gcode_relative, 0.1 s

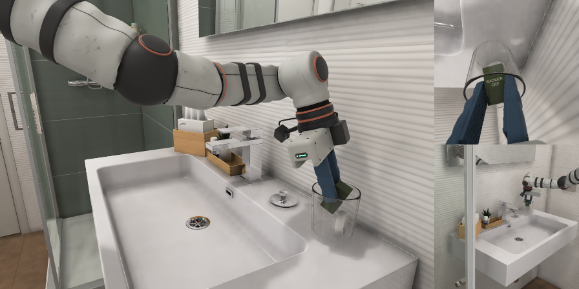R 330 -642 950, -4 -32 -95, 96 -28 6, 28. Camera -190 -595 1170, 91 31 -28, 32 -95 -1

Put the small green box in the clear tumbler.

G91 G1 X-0.1 Y-0.4 Z0.0 A0.0 B0.0 C0.0 S38.0
